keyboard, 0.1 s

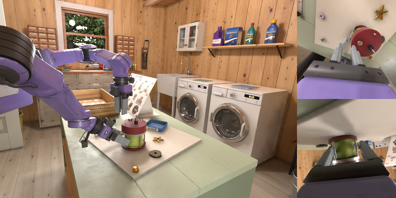R -102 343 681, 70 56 44, -53 0 85, 80. L -115 234 730, 0 100 0, 80 0 -60, 29. Base. Camera 394, 1 23 97, 100 -4 0

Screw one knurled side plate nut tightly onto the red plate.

R> x10 L> a18 f13 w6 q6
